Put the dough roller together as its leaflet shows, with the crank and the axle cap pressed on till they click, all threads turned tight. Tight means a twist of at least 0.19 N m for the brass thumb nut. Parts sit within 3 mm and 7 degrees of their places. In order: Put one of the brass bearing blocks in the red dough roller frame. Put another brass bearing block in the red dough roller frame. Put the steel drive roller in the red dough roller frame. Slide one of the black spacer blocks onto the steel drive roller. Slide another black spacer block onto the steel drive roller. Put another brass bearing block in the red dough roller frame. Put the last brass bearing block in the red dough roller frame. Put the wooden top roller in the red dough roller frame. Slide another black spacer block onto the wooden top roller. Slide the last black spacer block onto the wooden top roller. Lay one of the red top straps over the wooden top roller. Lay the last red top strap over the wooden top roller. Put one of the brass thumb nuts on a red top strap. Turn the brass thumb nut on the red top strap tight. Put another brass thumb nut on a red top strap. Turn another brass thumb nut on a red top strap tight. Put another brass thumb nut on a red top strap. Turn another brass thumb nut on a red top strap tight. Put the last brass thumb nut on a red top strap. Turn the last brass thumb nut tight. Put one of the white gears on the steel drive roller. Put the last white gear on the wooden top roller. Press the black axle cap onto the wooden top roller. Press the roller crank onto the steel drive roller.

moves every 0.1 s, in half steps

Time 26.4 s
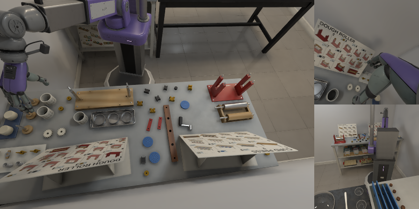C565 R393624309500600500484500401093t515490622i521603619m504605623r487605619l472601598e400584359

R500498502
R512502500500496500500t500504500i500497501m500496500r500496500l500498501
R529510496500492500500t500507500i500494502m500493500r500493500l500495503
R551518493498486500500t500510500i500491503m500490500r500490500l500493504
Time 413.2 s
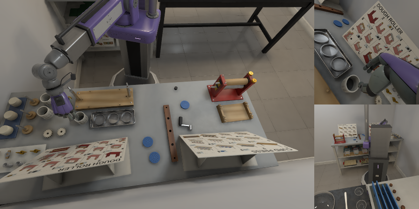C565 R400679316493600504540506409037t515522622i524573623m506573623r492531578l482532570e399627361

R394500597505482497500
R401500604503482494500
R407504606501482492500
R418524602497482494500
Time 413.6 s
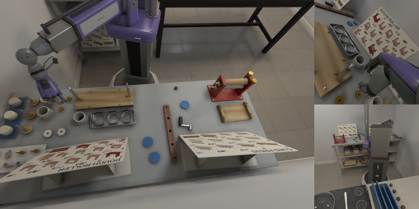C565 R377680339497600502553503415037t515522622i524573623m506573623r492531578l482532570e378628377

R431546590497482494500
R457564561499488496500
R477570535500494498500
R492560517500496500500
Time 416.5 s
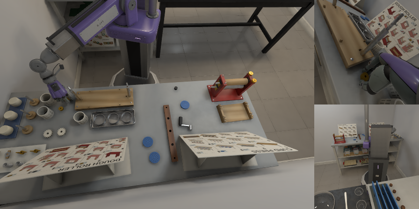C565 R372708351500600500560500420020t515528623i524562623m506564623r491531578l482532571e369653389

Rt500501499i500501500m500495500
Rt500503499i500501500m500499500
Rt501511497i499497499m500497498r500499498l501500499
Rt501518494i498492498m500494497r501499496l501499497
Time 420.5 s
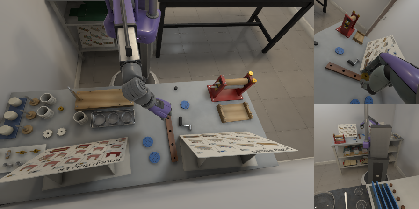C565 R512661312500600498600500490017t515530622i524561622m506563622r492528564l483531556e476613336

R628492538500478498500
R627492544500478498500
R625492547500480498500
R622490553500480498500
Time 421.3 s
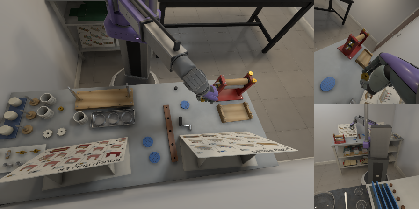C565 R564659333501600498598500520017t515530622i524561622m506563622r492528564l483531556e522611345

R613490576502480500500
R606492581502480498500
R602494584502480498500
R594496583500480498500
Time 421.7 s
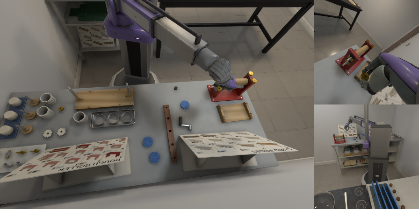C565 R587657349500600499594500534017t515530622i524561622m506563622r492528564l483531556e543610355

R584500580502482500500
R565508569502486500500t502518494i498491497l501500501
R553512558502488500500
R535518541500492498500
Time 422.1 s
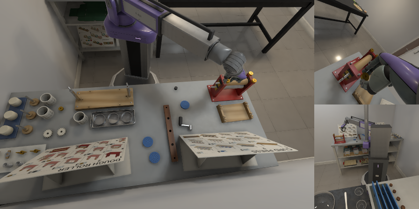C565 R601660362499600500590501544017t515530622i523561622m506563622r492528564l483531556e559611364

R521520527500496498500
R508514513
Rt501512497i499494499m500493498
Rr499501499
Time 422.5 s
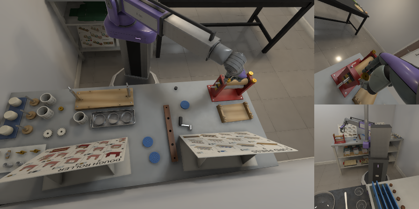C565 R603662365500600500590500545017t515530622i523561622m506563622r492528564l483531556e561614367

Rt501512496
hold
hold
hold
R496498499
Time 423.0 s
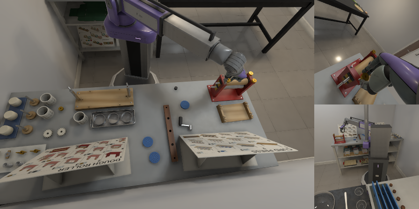C565 R603662365500600500590500544017t515529622i523560622m506562623r492529564l483531556e561614367

R494496499
hold
R498498502
hold
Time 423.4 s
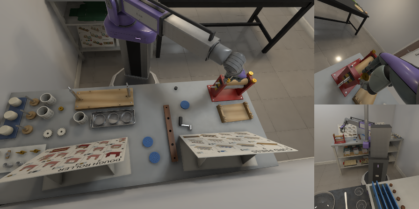C565 R603662365500600500590500544017t515529622i523560622m506562623r492529564l483531556e561614367

hold
R500502502500488500500
R499508504500478500500
R500510502500484500500
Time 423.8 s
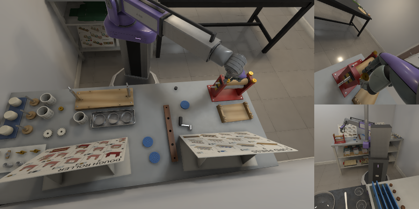C565 R603664365500600500586500551017t515529622i523560622m506562623r492529564l483531556e563615365

R498508502
R498506502
R498506502
R500504500
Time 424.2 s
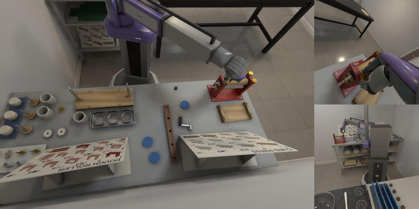C565 R603666365500600500585500553017t515529622i523560622m506562623r492529564l483531556e563617365

R498504500
R498502502
R498500502
hold
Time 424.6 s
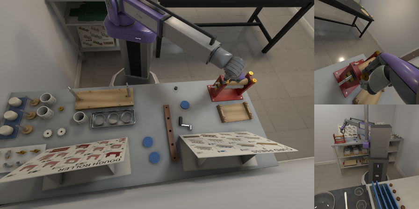C565 R603666365500600500585500553017t515529622i523560622m506562623r492529564l483531556e563618365

hold
R498500502
R498504502500502500500
R498502500500514500500
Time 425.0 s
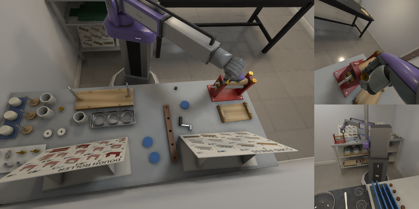C565 R603667365500600500585500553017t515529622i523560622m506562623r492529564l483531556e563618365

R500500502500530500500
R500500502500554500500
R500500500500578500500
R500500500498598500500t501516495i500495499m500493497
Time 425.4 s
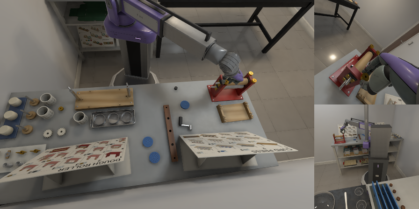C565 R603667365499600501598500519017t514529622i523560622m506562623r492529564l483531556e558618373

R500500500498610500500t502518494i500494498m500492496
R500498500498616500500t502520493i499493498m500491496
R500498500498618500500t503519494
R500498500498618500500t504519494m499490496
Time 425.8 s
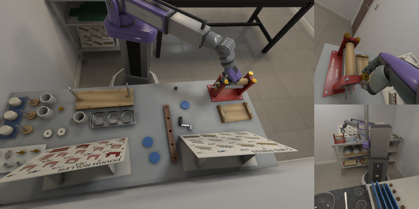C565 R603667365499600501587501451017t513529622i524559622m507563622r492529564l483531556e558618392

R500498498498616500500
R500498498496618501500
R500498498496618501500
R498498498498618502500
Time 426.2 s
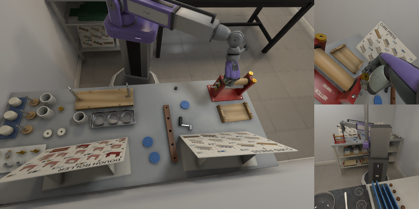C565 R603667364500600501512501401017t513530622i524560622m506563622r492529564l483531556e574618403

R499498496500618502500
R498498498500620502500
R496498497500616502500
R496498497499598504500t506519494
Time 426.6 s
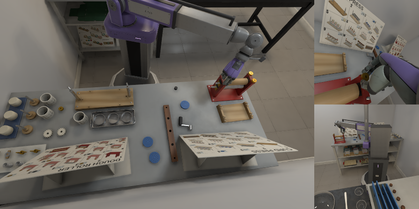C565 R603667364502600500435501424016t513530622i524560622m506563622r492529564l483531556e595618399

R498498498499574504500
R498498498500542502500
hold
hold
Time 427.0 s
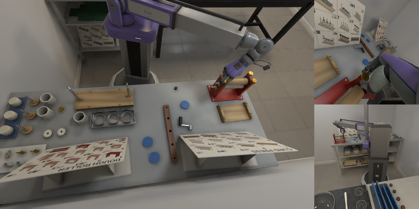C565 R603667364500600499413500451016t514530622i524560622m506563623r492529564l483531556e602618393

hold
R498498500502494500500t502509497i499496499m500495498r500500499
R498498500500484500500t499500500i500499500m500501500r500501500l499500500
R498498500500464500500t500499500i500501500r499500500l499500500
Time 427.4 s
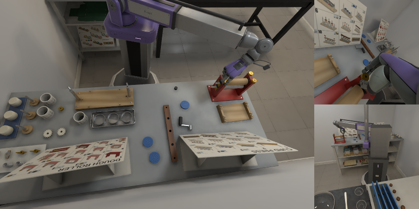C565 R603667364500600500415500447018t514529622i524561622m506563623r492529564l483531556e602618394

R498498500500444500500r499500500l501500500
R498498500500418500500t500499500i500501500m500501500r500499500l501500500
R500498502500398500500i500501500
R497498504500388500500t499496499i500506500m500505500l500500501
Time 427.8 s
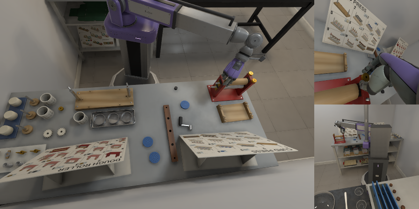C565 R603667364500600501456501410022t515527623i524562623m506565623r492529564l482531556e590618401

R498498502498386498500i500506500r500501505l500500505
R500498502500384498500t500498500i500505500r500501506l500500509
R499498504500384498500t501501500i500503500m501501500
R497498504501384496500i500502500r500501503l500501507
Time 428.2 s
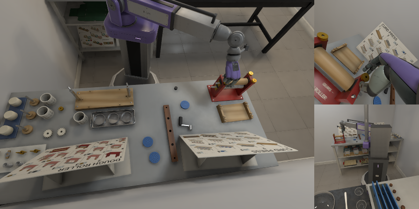C565 R604668364498600501535501406029t514524622i524568623m506569623r492529571l482531563e569618402

R497498504501384496500r500501503l500502504
R496496501501384496500r499501503l500502504
R496496501501384496500r499501503
R498496502503386496500r499501503
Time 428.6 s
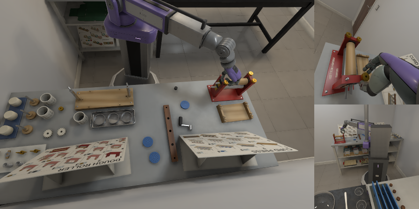C565 R603668365499600500592501462029t515525622i524569623m507569623r491531575l481532568e557619388

R498498502502388498500
R498496502502406498500r500500502l501500501
R496496501502426498500
R496496499502458498500
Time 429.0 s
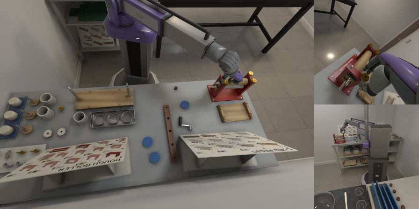C565 R603667365499600499597501523029t515525622i524569623m507569623r491531578l482533569e559618372

R498498500l500500501
hold
Rl500500501
hold
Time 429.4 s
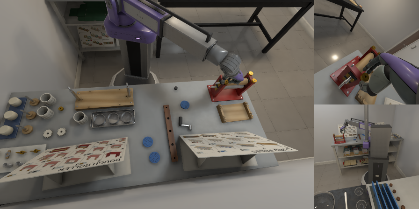C565 R603667365500600500594500534029t515525622i524569623m507569623r491531578l482532570e560618369

R498498502500492500500t500503500i500498500m500497500
R496498501500482500500t500505500i500496500m500495500
R496498499502474500500m500495500
R498498500502472500500t500499500i500496500m500496500
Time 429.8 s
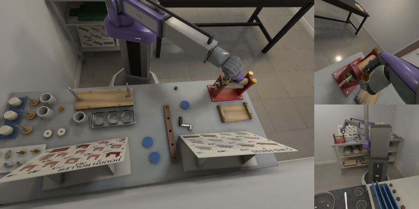C565 R603667365500600500588500547022t515528622i524565623m507565623r491531578l482532570e561618367

R498498500500486500500t500505499i500499500m500498499r500500499
R498498502500516500500t501517494i499494498m499493497r500499496l501499498
R498498502500548500500t502519493i499493498m499492496l502499496
R500498502500576500500t502519493m499491496r500499496
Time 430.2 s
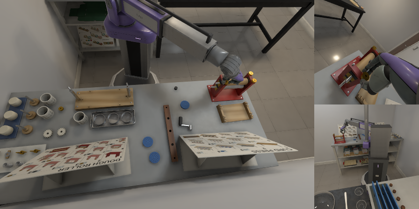C565 R603668365499600500595500530017t515531621i524563622m506563622r491531576l482531567e560619368

R502498502498596500500t503520492i499493498m500490496r500499496l502500496
R502498502498608500500t503523490i498491497m500489495r500499496l501500496
R502496500498612500500t504526489i498489497m500488495r500499496l501499496
R502496500498614500500t504529487i498488497m500486494r500499496l501499496
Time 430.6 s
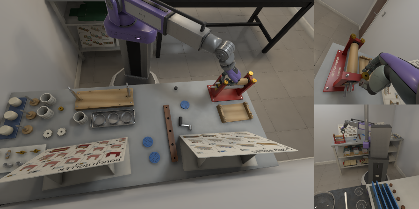C565 R603668364499600501590502456016t515531621i523562622m506563622r491529571l483531562e556619386

R502496500498614500500r500499496l501500496
R502496498496614499500i498488496r500499496
R500498498496616499500t504527487i498489496m499487494r500499496l500500498
R500498498496616499500t504524490i498492498m499489496r500500496l500500498
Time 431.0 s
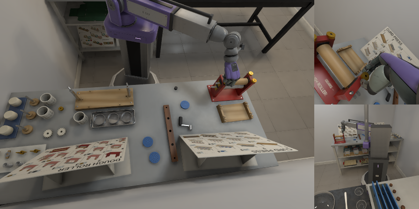C565 R603668364500600501529501404016t514531621i524562622m507563622r492528567l483531558e567619401

R500496498498614502500t504521491i498493498m499491496
R499496496498616502500t503520492i499493498r500500497
R499498496498616502500t503518493i499494498m499492496r500500497
R496496497498614502500t503517494i499495499m500493497
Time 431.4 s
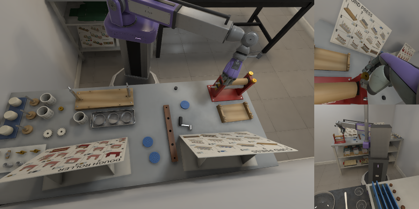C565 R603668364501600500450501413017t515531621i524562622m506563622r492528565l483531556e588619402

R496496497500604502500r500501498
R496496497500584502500t504524490i498490498m500489496
R496496497500556502500t504525489i498490497m499488495
R496496497500528502500t504527489i498488497m499486495
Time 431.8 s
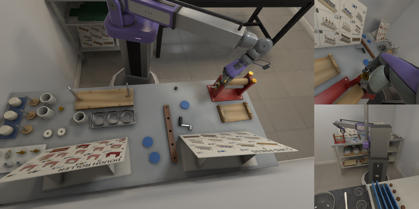C565 R603668364500600500413500450016t515531621i523562622m505562622r492529564l483531556e602618394

Rt504526489m500487495
R496496497
Rt503523491i499491497m500489496
Rt502516495i499494498m500493497
R496496497500494500500t500506499i500498500m500498499r500500499
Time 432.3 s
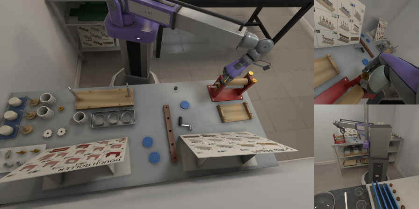C565 R603668364500600500413500451017t515530622i524562622m506562623r492529564l483531556e602619393

R496496497500484500500t500500499i499500500m500501500r500499500
R498498498500466500500t500500499i500501500r499500500
R498498498500444500500t500500499i500501500m500501500r500500499
R498498500500418498500i500502500m500501500r500501499
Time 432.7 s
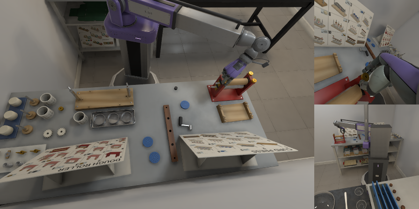C565 R603668364499600500427500432021t516528622i523563623m506564623r492528565l483531556e598618397

R500498502500398498500t500499500i500504500m500503500
R500498502500386498500t499497500i500505500m500505500r500500503l500499503
R498498502498384498500t498497500i500504500r500499505l499500508
R498498502498386498500t499499500i500503500r499501509l499500507
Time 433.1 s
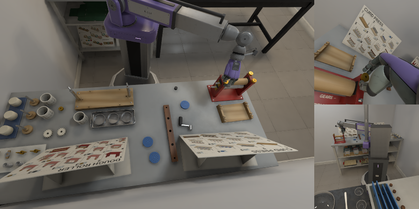C565 R603668364499600501495501400028t515525622i523568623m506568623r492528568l483530559e579619403

R499498504498384498500m501501500l500502509
R499496504500386498500
R497496504501384496500r500501503l500501502
R498496502501384496500r500501502l500501502
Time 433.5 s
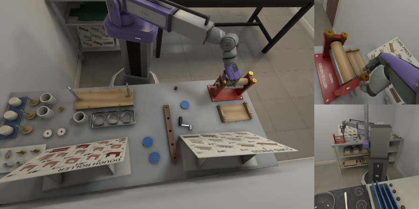C565 R603668364498600500562501422029t515525622i523569623m507569623r491530575l482531567e561619396

R496496501503386496500r500501502l500501502
R498496502503386496500l500501502
R498498502503388496500l500500502
R498498500502406498500
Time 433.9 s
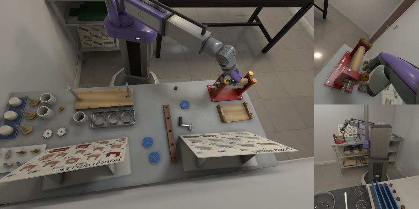C565 R603668365499600499600501502029t515525622i523569623m507569623r491531578l482532569e557619378

R496496501502428498500
R496496501502458498500l500500501
hold
hold
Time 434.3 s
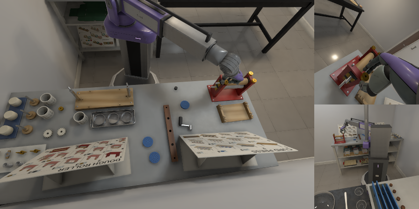C565 R603667365500600499594500535029t515525622i523569623m507569623r491531578l482532570e559619370

R500498502502500500500
hold
R498498500500494500500t500503500i500497500m500496500
R498498500500482500500t500505500i500496500m500495500
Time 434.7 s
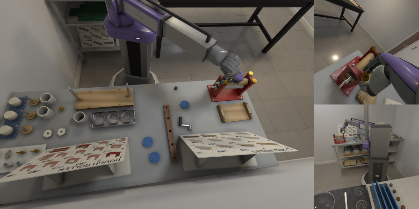C565 R603667365500600500593500536028t515526622i523569623m507568623r491531578l482532570e560619369

R498498500500474500500i500495500m500495500
R498498500500472500500t500501500i500496500m500497500
R498498500500488500500t501507498i500497499m499497499r500500499
R498498502502516500500t501516494i499494498m499493496r500499496l501500497
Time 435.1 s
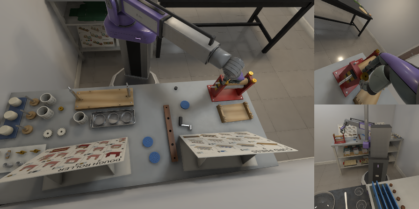C565 R603668365500600500587500550020t515528622i523563623m506564623r491531578l482532570e562619365

R498498502500548500500t501514495i499495498m500494497l502499496
R500498502500574500500t502516494i499494498m500494497r500499496
R502498500500594500500t502518494i499492498m500492497r500499496l501499496
R502496500498606500500t503521492i499490497m499490496r500499496l501499496
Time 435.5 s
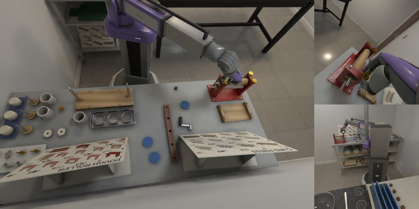C565 R603668364499600501600501505017t515530621i523563622m506562622r492530574l483531565e557619376

R500496500498614500500t503524490i498489497m499489496r500499496l501500496
R500498500498614500500t504527488i498487496m499488495r500499496l501500496
R500496498498616500500t504528487r500499496
R500496498496616499500i498487496r500499496l500500497
